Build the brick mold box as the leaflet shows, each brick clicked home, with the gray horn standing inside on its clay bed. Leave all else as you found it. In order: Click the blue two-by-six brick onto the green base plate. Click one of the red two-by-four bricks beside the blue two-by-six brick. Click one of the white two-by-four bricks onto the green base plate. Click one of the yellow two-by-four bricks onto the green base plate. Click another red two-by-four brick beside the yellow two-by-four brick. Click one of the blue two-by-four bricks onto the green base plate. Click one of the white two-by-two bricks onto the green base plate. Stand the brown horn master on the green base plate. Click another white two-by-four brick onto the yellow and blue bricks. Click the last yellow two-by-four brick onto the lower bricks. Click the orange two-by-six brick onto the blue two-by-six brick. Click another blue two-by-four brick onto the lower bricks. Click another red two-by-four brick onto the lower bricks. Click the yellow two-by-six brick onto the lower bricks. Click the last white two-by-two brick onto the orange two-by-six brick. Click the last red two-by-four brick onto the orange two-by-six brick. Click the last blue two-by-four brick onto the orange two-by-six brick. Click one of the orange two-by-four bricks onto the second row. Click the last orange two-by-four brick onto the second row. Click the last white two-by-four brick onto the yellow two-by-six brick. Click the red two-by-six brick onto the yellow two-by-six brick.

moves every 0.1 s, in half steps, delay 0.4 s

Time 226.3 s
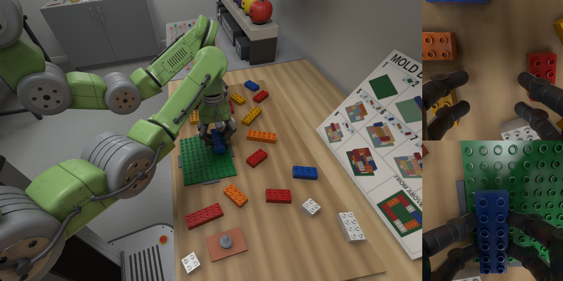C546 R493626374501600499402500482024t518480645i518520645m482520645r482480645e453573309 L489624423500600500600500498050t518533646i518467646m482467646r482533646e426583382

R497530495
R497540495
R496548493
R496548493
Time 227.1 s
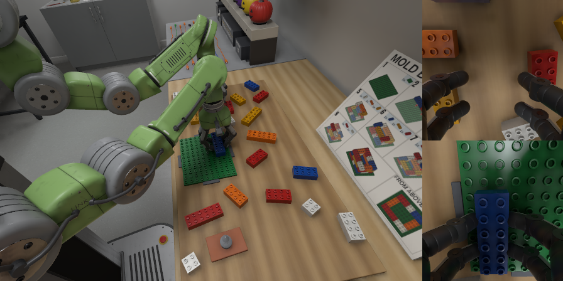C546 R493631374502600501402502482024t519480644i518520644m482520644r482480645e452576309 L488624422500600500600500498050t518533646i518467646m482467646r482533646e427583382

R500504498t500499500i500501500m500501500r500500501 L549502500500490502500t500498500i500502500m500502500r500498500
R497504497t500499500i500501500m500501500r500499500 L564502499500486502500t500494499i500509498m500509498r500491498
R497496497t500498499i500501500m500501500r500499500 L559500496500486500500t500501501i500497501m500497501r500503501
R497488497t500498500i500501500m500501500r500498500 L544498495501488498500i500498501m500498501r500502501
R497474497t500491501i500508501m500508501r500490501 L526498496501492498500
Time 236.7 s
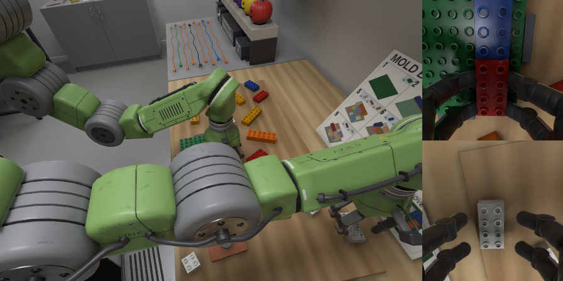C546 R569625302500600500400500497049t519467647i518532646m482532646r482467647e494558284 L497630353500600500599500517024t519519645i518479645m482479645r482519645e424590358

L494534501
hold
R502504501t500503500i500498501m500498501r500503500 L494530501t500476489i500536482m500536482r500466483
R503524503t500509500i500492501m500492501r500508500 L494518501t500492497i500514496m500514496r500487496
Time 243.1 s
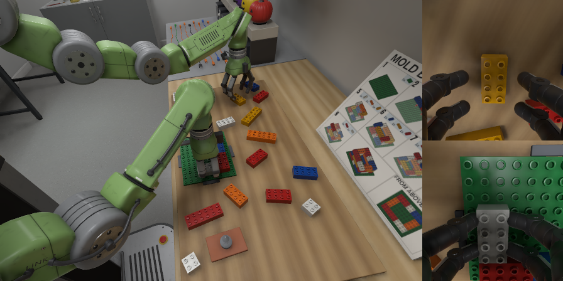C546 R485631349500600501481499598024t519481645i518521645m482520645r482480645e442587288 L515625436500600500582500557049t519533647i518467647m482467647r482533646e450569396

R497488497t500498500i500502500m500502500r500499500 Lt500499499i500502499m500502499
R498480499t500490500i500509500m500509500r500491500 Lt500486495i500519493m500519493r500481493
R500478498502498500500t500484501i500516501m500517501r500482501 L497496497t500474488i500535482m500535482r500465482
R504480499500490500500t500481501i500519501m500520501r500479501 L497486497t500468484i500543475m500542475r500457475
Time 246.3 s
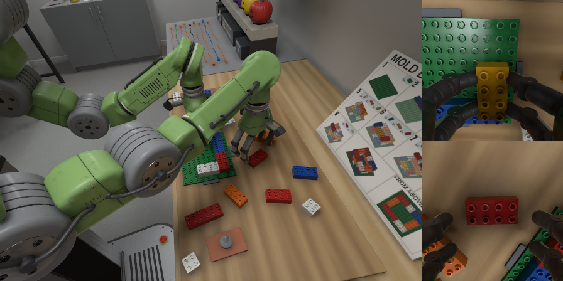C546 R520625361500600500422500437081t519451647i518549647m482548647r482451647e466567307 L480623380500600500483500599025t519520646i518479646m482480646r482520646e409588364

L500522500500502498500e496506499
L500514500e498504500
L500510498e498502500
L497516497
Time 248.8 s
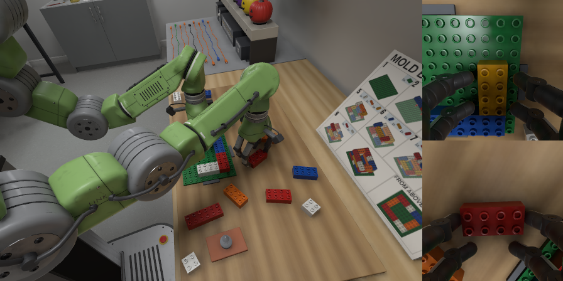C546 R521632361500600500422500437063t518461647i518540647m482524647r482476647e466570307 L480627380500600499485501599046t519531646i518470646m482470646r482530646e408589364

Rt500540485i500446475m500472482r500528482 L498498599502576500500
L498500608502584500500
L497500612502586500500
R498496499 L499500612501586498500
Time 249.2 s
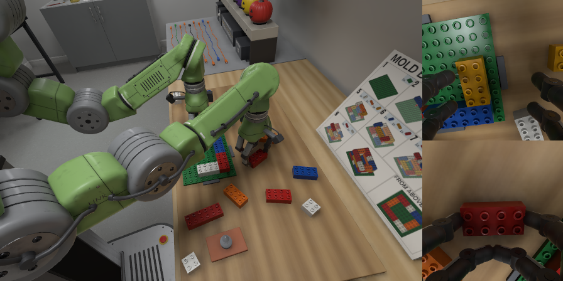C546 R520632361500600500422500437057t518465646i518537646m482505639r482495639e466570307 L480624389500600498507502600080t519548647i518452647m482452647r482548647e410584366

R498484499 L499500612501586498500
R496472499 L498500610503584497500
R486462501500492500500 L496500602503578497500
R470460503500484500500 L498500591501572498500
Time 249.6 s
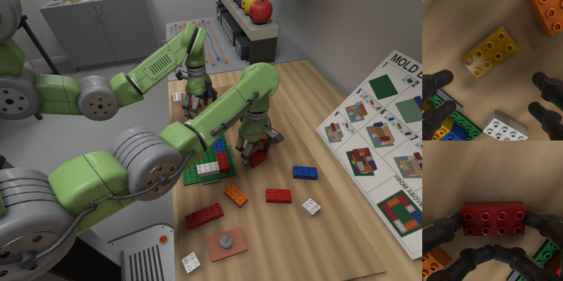C546 R521632361500600500422500437056t519465646i518538646m482505640r482495640e466570306 L480624409499600499557502582081t519548647i518451647m482451646r482549647e415580373

R438468509500468500500 L497500573502558500500
R413478515498454500500 L497498554504542499500
R391490519498444500500 L498500532503526497500
R382496521499438502500 L499498515501514498500
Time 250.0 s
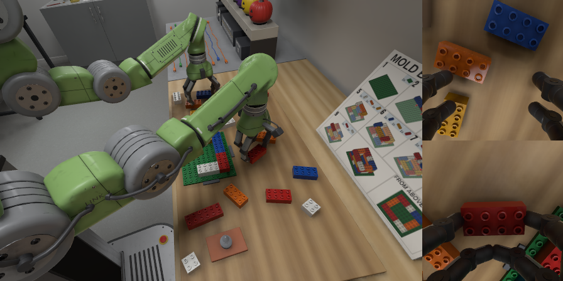C546 R519626362500600501425501434056t519465646i518538646m482505640r482495640e465568306 L480625434500600499596501529081t519548647i518451647m482451646r482549647e421574384

R378500522499434502500 L499500502502506500500
R380500524500436502500 L500498500
R387502520500440502500
R400500519500446502500
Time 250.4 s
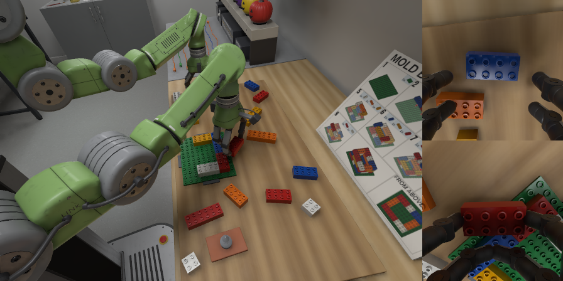C546 R500622366501600500452501413056t519465646i518538646m482505640r482495640e455569304 L480625445500600499600500501081t519548647i518451647m482451646r482549647e425570391

R419500514500458502500i501446475r500528481
R438500509500468500500i501446475
R462504505500480500500i501446475
R480508503499490502500i501446475
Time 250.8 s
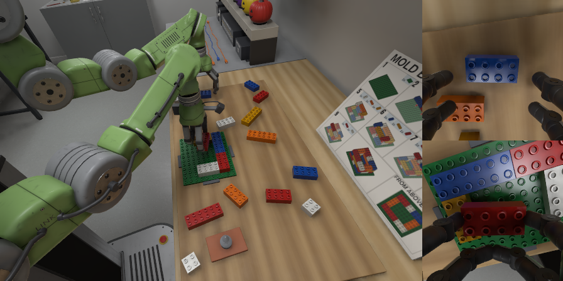C546 R476622371500600500495500400056t519465646i518538646m482505640r482495640e444570302 L480625446500600500600500500081t519548647i518451647m482451646r482549647e425570392

R492506500500496502500i502446475
Ri502446475
Ri502446475
Ri502446475
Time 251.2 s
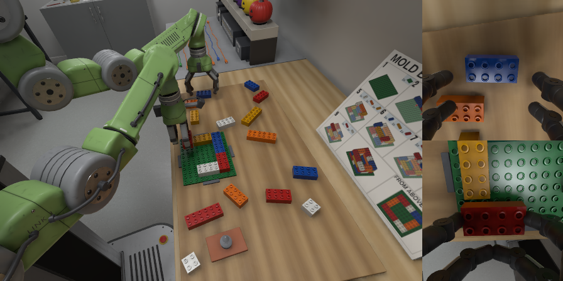C546 R465622373501600500515500401056t519465646i518538646m482505640r482495640e439571301 L480625446500600500600500500081t519548647i518451647m482451646r482549647e425570392

Ri502446475
Ri502446475
Ri502446475
R501500498i502446475
Ri502446475
Ri502446475
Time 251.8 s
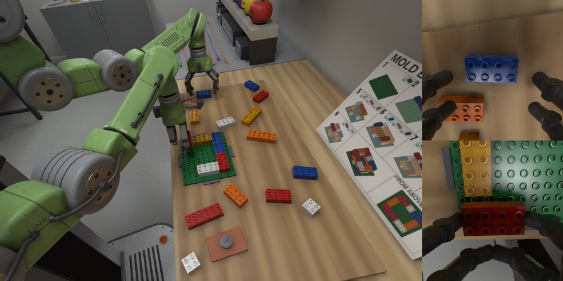C546 R464623373500600500517500401056t519465646i518538646m482505640r482495640e439571301 L480625445500600500600500500081t519548647i518451647m482451646r482549647e425570392

Ri502446475
Ri502446474
R500500498498500500500i502446474
R500506500499498502500i503446474
R502512500499498502500i503446475
R501518498i503446474
R500518498i503446474
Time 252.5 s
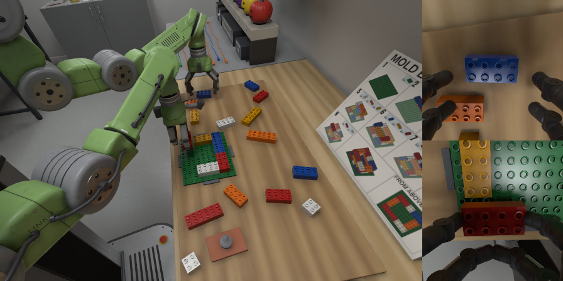C546 R464623373500600500517500401056t519465646i518538646m482505640r482495640e439571301 L480625445500600500600500500081t519548647i518451647m482451646r482549647e425570392

R500516498i503446474 L499498496
R500510498i503446474
Ri503446474
Ri503446474
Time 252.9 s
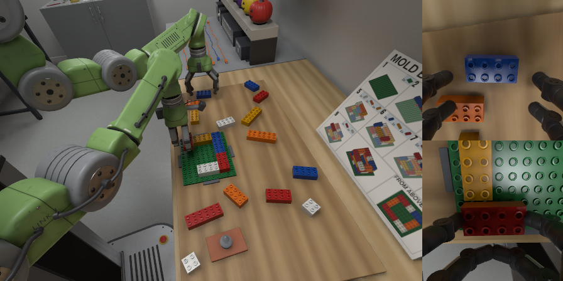C546 R465626374499600499518499402056t519465646i518538646m482505640r482495640e439571302 L480625446500600500600500500081t519548647i518451647m482451646r482549647e425570392

Ri503446474
Ri503446474
R500500498i503446474
R500502498t499538485i503446474
R500504498i503446474
R500506498i504446474
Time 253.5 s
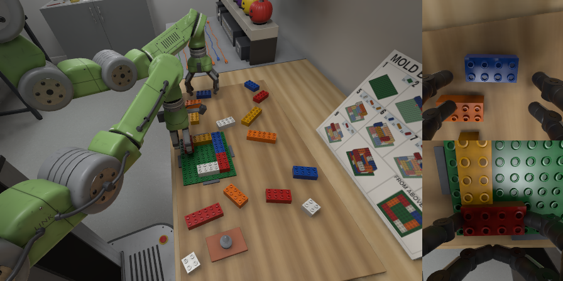C546 R465628374499600499518499402056t519465646i518538646m482505640r482495640e439573302 L480625445500600500600500500081t519548647i518451647m482451646r482549647e425570392

R499510496i504445474
R497520495i504446474
R497528495500500500500i503445475
R496534493i503445475
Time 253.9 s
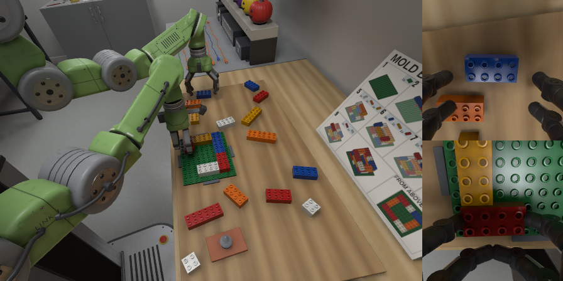C546 R465629374499600499517499402056t518465646i518538646m482505640r482495640e439573302 L480625445500600500600500500081t519548647i518451647m482451646r482549647e425570392

R496536493
R498532492
hold
R498530490
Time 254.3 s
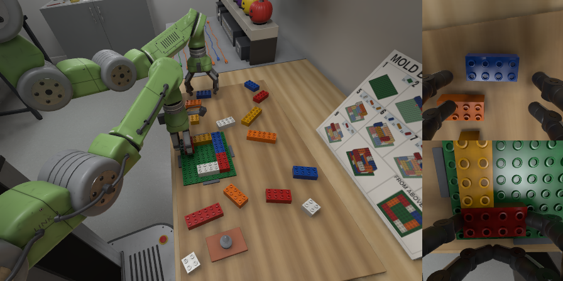C546 R465630374500600500517500401056t518466646i518538646m482505640r482495640e439574302 L480625445500600500600500500081t519548647i518451647m482451646r482549647e425570392

hold
R498524492t501520495i500469493m500485492r500515492 L500512500t500494500i500506500m500506500r500495500
R499510494t500500501i500499501m500499500r500501500 L498536500t500488500i500511500m500511500r500490500
R499504494t500499500i500500501m500501500r500499500 L496542501500498500500t500488500i500512500m500512500r500489500
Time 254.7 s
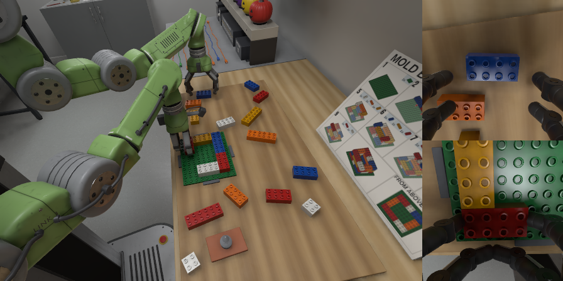C546 R465631374501600500516500401056t518467645i518539645m482505640r482495640e439574302 L479625445500600500600500500081t519548647i518451647m482451646r482549647e425570392

R500504494t499499500i500501501m500501500r500499500 L498524500t500490500i500512500m500512500r500488500
R499502494t500499499i500501500m500501499r500499499 Lt500489500i500512500m500512500r500488500
Rt500498500i500502500m500502500r500498500 Lt500501500i500499500m500512500r500488500
R499500496t500492500i500509500m500516503r500484503 Li500499500m500512500r500488500
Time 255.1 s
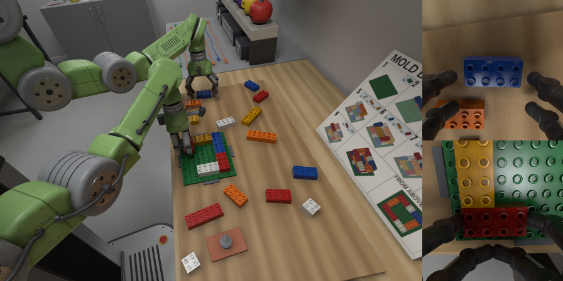C546 R465631374500600500517500401059t518465646i518540646m482506641r482494641e439574302 L479630445500600500600500500067t519541647i518458647m482458646r482543647e425572392

Rt501484501i500516500m500530505r500470505 Lm500512500r500487499
R500496498i500519500m500534505r500467505 Lm500512500r500487499
R498490499t501494501i500510500m500525503r500475503 Lt500485497i500520496m500515494r500484494
R497482497t500502500i500502500m500514501r500486501 Lt500469491i500541487m500531483r500468483
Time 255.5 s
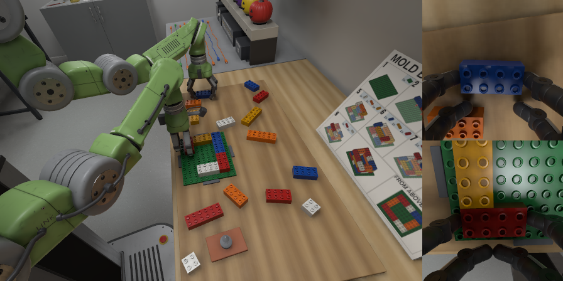C546 R465631374499600499517499402063t518462645i518541646m482508641r482492641e439574302 L479632446500600500600500501061t519537647i518460647m482472647r482530647e424573391

R497472497t500505500i500495500m500506500 Lt500459484i500554476m500539472r500460473
R506470492500506500500t500504500i500493501m500503500 Lt500461485m500529480r500471480
R519474487500516500500t500503500i500493501 Lt500461484i500555475m500527482r500473482
R541484473500536500500i500494500 Lm500527483r500473483
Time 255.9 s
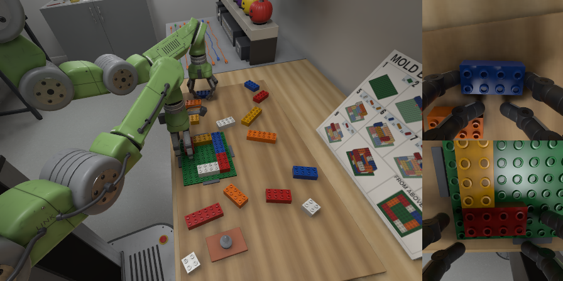C546 R465630374499600499517499401093t519449647i518558646m482541647r482458647e439574302 L479632446500600500600500501059t519536647i518462646m482487644r482513644e424573391

R569492456500560500500i500495500r500499500 Lt499461485
R592498440500580500500i500496500 L500486498
R604500431500592500500 L499464496
R610500427500596498500 L497454488500504500500
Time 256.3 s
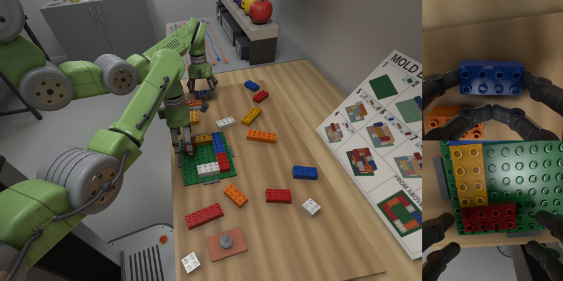C546 R467624372499600500509500400082t518454647i518551647m482545647r482455647e440572301 L479632446500600500600500501056t519534646i518462646m482495639r482505639e424573391

R612500427498598499500 L498462474500510500500
R614498426498598499500 L495476448500522500500
R612498427500598498500 L495486413500536500500
R612498427500598498500 L493492382500548502500
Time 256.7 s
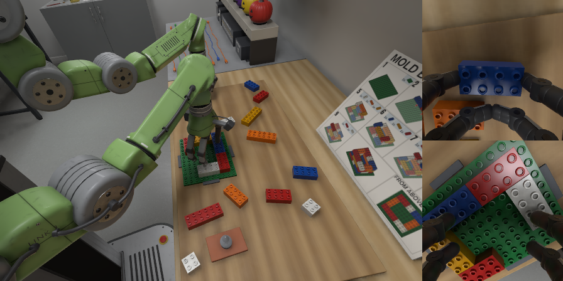C546 R487624360498600501451500413077t518454646i518547647m482545647r482454647e445574296 L479627445500600500600500500056t518534646i518462646m482495640r482505640e424572391

R614500426498598499500 L493494364500556502500
R614502426498598499500 L493496357498558500500
R612500429499598496500 L495496357496560501500
R607500432499594496500e538496495 L493496355499560502500e457510451
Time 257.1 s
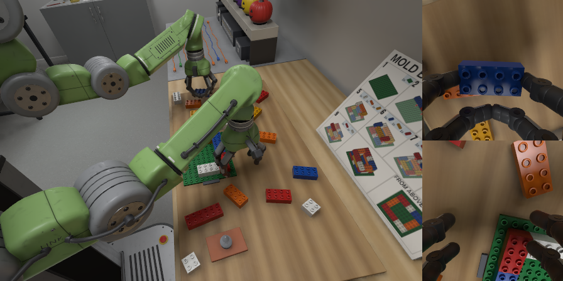C546 R512624345499600501405499468077t518454646i518547647m482545647r482454647e454575293 L478623432501600500598499481056t518534646i518462646m482495640r482505640e420571384

R598500439498586499500e566470492 L487498357499560502500e454514458
R584500448498574500500e541472498 L481502356496560501500e454512466
R567498461500556498500 L475500358496560501500t501462485i499554476m500528481r500473481
R543502473500538498500 L471502365498558500500
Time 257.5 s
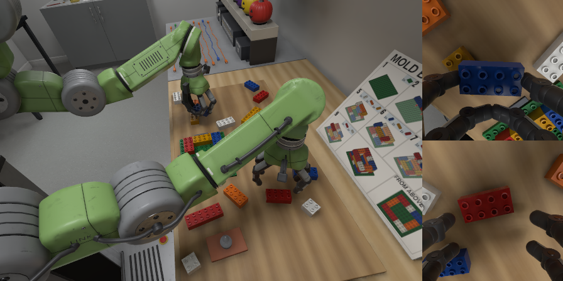C546 R533625331499600501405499530077t518454646i518547647m482545647r482454647e468575292 L478622406501600501584500446056t518534646i518462646m482495640r482505640e410573370

R525498484500522498500e514492499 L474500377498552500500e471508491
R509500494500510498500 L476500395496544501500i499555475
L480500418496534501500
L486502444498524500500i499554475
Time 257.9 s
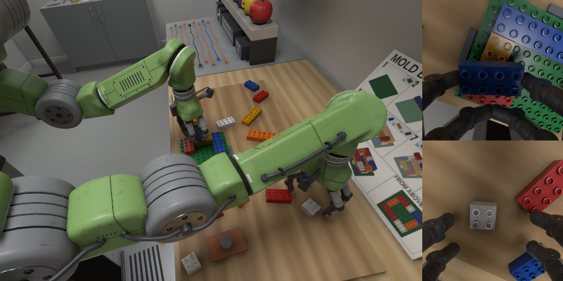C546 R551625320499600500435499576077t518454646i518547647m482545647r482454647e480569290 L474622376500600501553501415056t518534646i518462646m482495640r482505640e399575362

R498500500 L492508467498514500500
L496508483498508500500
hold
L498500499498500500500
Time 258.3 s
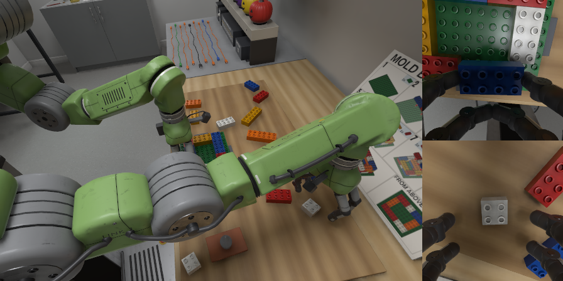C546 R555625317500600500443500582077t518454646i518547647m482545647r482454647e483568290 L469621354500600501524501403056t519534646i518462646m482495640r482505640e394576361

hold
hold
hold
hold
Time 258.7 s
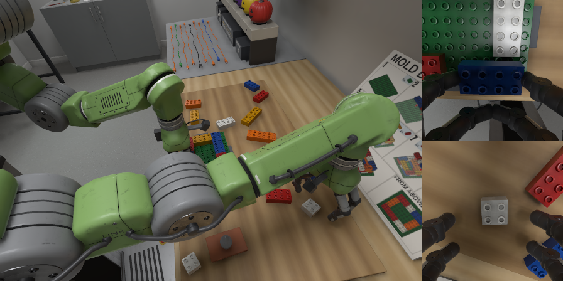C546 R555625317500600500443500582077t518454646i518547647m482545647r482454647e483568290 L468623349500600500516500401056t519534646i518462646m482495640r482505640e394576361

R496498501 L498500500
hold
L498500500
L498500500
hold
L498500499
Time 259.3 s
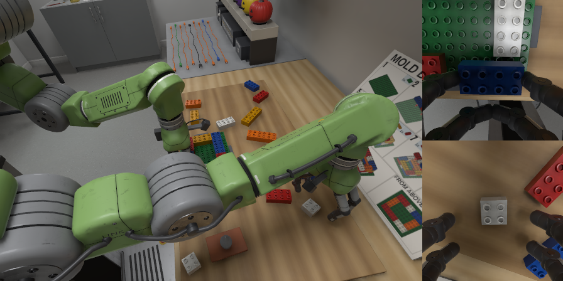C546 R554625318500600500443500582077t518454646i518547647m482545647r482454647e483568290 L468623350500600500517500401056t519534646i518462646m482495640r482505640e394576361

L499506496
L499514494500498500500
L499518496
L500518500
L500516500
L500514500
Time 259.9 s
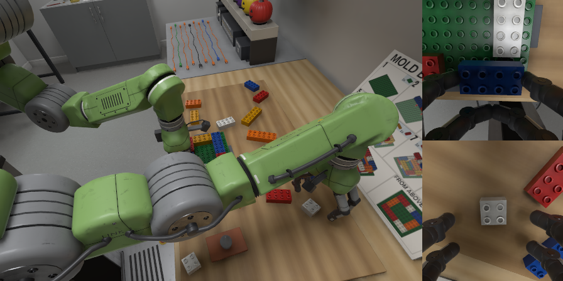C546 R554625318500600500443500582077t518454646i518547647m482545647r482454647e483568290 L468624349500600500517500401056t519534646i518462646m482495640r482505640e394577361

L500508500
hold
hold
hold
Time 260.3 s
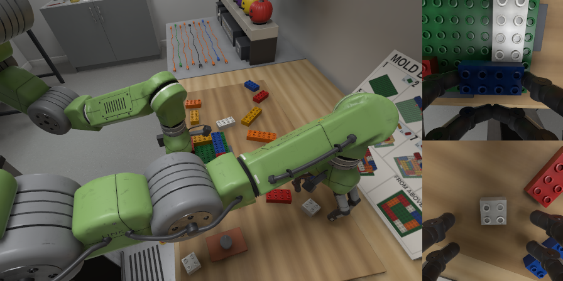C546 R554625318500600500443500582077t518454646i518547647m482545647r482454647e483568290 L469628349500600500518500402056t519534646i518462646m482495640r482505640e394579361

Rt500505500i500495500m500495500r500505500 L498502500502500500500
Rt500511500i500489500m500489500r500511500 L496504501
Rt500512500i500488500m500488500r500512500 L498506499
Rt500503500i500495500m500495500r500505500 L498508499
Rt500515497i500478495m500478495r500522495 L498514500
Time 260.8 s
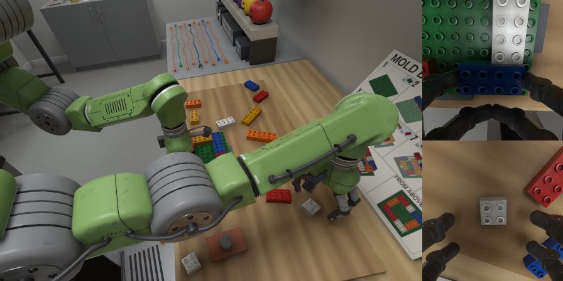C546 R554625318500600500443500582076t518454646i518547647m482545647r482454647e483568290 L469629349500600500518500402056t519534646i518462646m482495640r482505640e394579361

Rt500502500i500497500m500498500r500503500 L496524501
Rt500512498i500483496m500483496r500517496 L494532500
Rt500495502i500507502m500508502r500492502 L494536501
Rt500496501 L494532501
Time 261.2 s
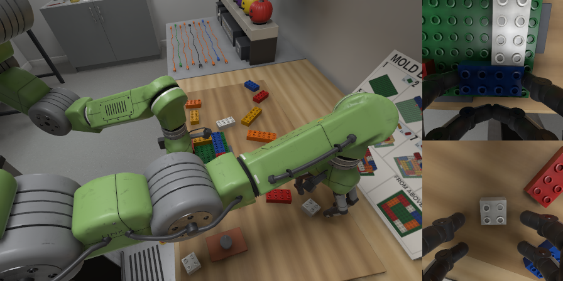C546 R554625318500600500443500582056t518464646i518536647m482535647r482465647e483568290 L469630349500600500518500402056t519534646i518462646m482495640r482505640e394580361

hold
hold
hold
hold
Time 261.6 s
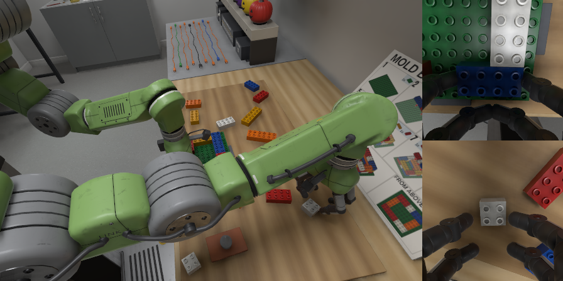C546 R554625318500600500443500582038t518471646i518526645m482525645r482474645e483568290 L469631349503600500518500402056t519533645i518461645m482495640r482505640e393581361

hold
R504502501
hold
R505502503
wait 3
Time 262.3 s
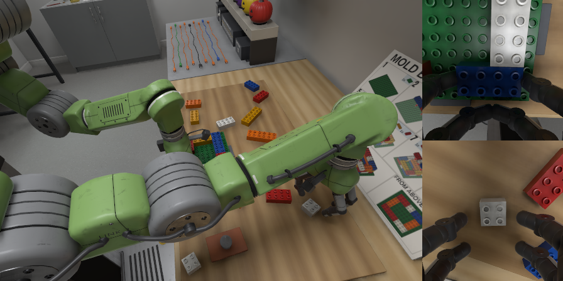C546 R554625317500600500443500582049t518467647i518532647m482533647r482467647e483568290 L469631349503600501518500402056t519533645i518460645m482495640r482505640e392581361

R502524501t500505500i500495500m500495500r500505500 L497518503t500478494i500534492m500516491r500484491
R503544503t500511500i500489500m500489500r500511500 L497506503t500498500i500504501m500502500r500498500
R501536504t500512500i500488500m500488500r500512500 L499504502t500501500i500500501m500499500r500501500
R499512502t500512500i500488500m500488500r500513500 Lt500501500i500499500m500499500r500501500
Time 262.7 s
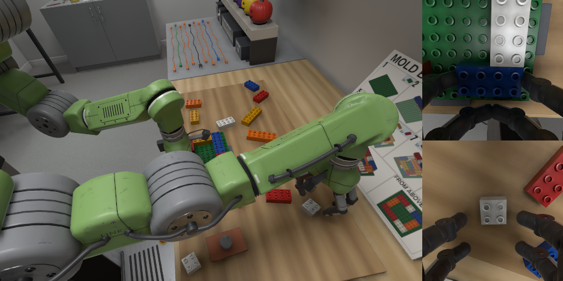C546 R554625318500600500443500582049t518467647i518533647m482533647r482467647e483568290 L469631349503600501518500402056t519533645i518460645m482495640r482505640e392581361

Rt500504499i500494498m500494498r500506498 L496504501t500501500i500498500m500499499r500501499
Rt500516493i500476490m500478490r500522490 Lt500501500i500497501m500498500r500502500
R498500500t500528485i500460477m500464479r500536479 L496502501t500507501i500492501m500486503r500514503
Rt500534481i500454470m500461474r500539474 L498500500t500515501i500484501m500471505r500528505
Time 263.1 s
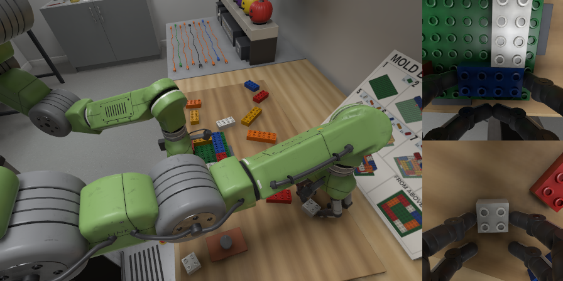C546 R555632318499600500443500582030t518478647i518523647m482523647r482477647e484570290 L469631349501600501518501402060t519536645i518460645m482493641r482507641e393581361

Rm500473482r500527482 L498496500t500515501i500480501m500466505r500534505
Rt500534481i500452469m500472481r500529481 L498488499t500507500i500487500m500474503r500526503
Rt500534482i500452470m500472482 L498476499t500499500i500496500m500485501r500515501
R498498499 L498468500t500496500i500504500r500507500
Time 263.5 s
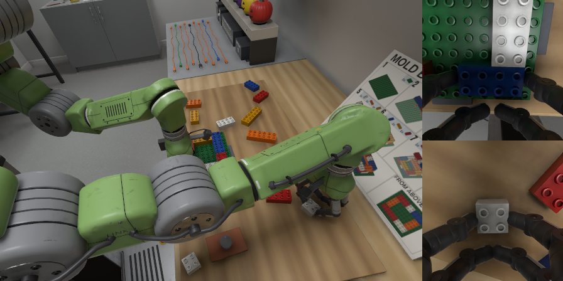C546 R555632318500600500443500582025t518480646i518521646m482505640r482495640e483570290 L469631349500600501518501402067t519540646i518457646m482487642r482513643e393581361

L501470514500494500500t500496500i500507500m500497500
R498494499 L506480532500486500500i500507500
R498474500 L512490563500472500500i500506500
R496456501 L517496593500458500500i500506500m500499500
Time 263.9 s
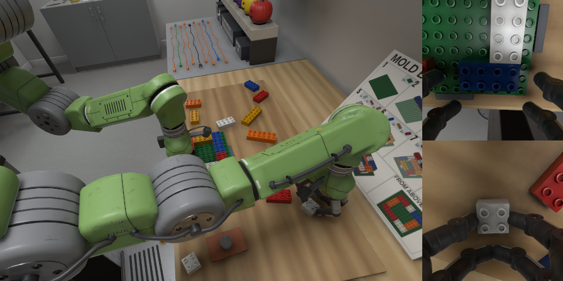C546 R555632318500600500443500582024t518481645i518521646m482505640r482496640e483570290 L469629349500600500518500402093t519550646i518441647m482457647r482542647e394579361

R485458508500494500500 L520500615500448500500i500505500
R467474518500488500500 L519500625502444500500i500504500
R436486534500476500500 L518498631502442500500
R409492549500466500500 L510500631502442500500
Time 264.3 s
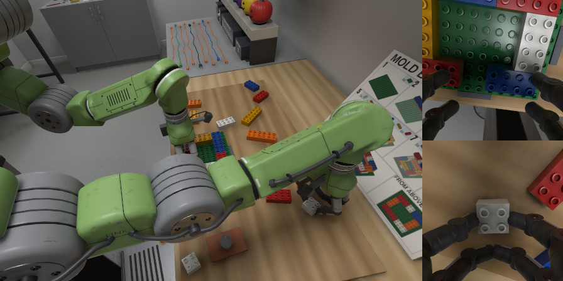C546 R555628318500600500443500582024t518481645i518521646m482505640r482496640e483570290 L471624359500600500532500405082t519546646i518449647m482455647r482545647e395577361

R388494563498458500500 L487500629502442500500i500501500
R377494568499454502500 L463498627502442500500
R373494569500452502500 L448500622502442500500
R373496571500452502500 L441502620504442501500
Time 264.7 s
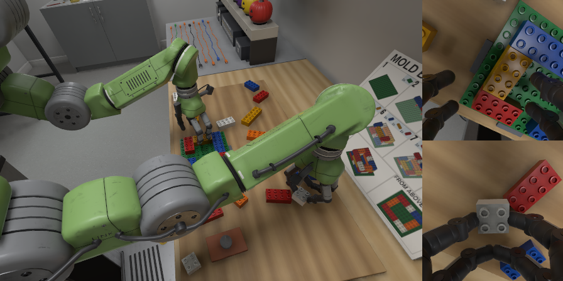C546 R546623324501600500433500574024t518481645i518521646m482505640r482495640e478570291 L475624385500600499567499426077t519546646i518453647m482454647r482545647e402578363

R373498571499452502500 L441502618504440501500
R375500570499452502500 L442502615502442501500
R375502570500450502500 L445502609502446501500
R377502570500452502500 L450500599502452501500
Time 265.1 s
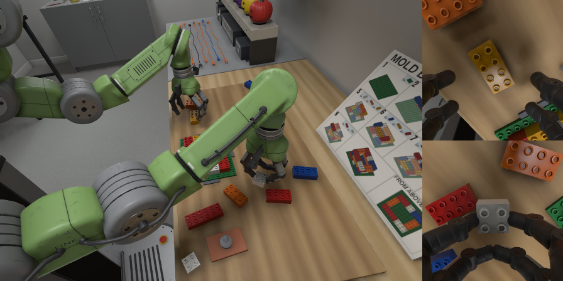C546 R524622336501600500415501552024t518481645i518521646m482505640r482495640e461575292 L469624409500600498590499455077t519546646i518454647m482454647r482545647e406578369

R384500564501456504500 L462500578502462501500
R394500555501460504500 L471500557502472500500
R416500544500468502500 L482502535502482500500
R438500532500476502500 L492500516502490501500
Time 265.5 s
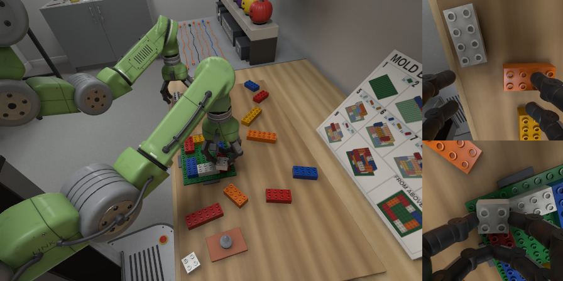C546 R498622351501600500402501519024t518481645i518521646m482505640r482495640e449577294 L457625433500600499600500496077t519546646i518454647m482454647r482545647e408578377

R462504520500484502500 L497500505502496501500
R478508510500492502500
hold
R498502499
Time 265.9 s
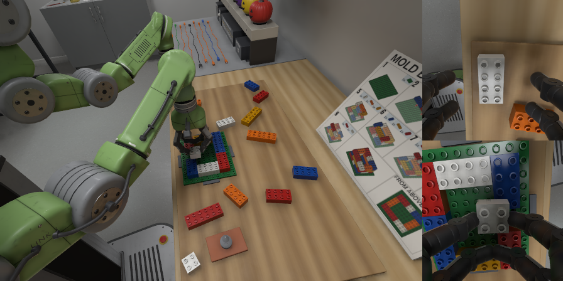C546 R475622365501600500401501488024t518481645i518521646m482505640r482496640e442577297 L451625447500600499598500519077t519546646i518454647m482454647r482545647e409578384

hold
hold
hold
hold
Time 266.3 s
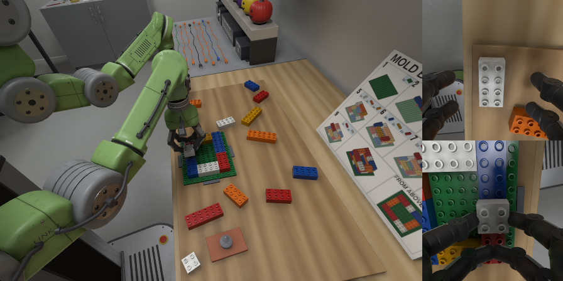C546 R471623367500600500401500483024t518481645i518521646m482505640r482495640e440577298 L451626448500600500598500520077t519546646i518454647m482454647r482545647e409578385

R497498497 L499496496
R497498495 L501496496
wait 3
Ri500452469m500514506r500485506
Rm500517506r500483506
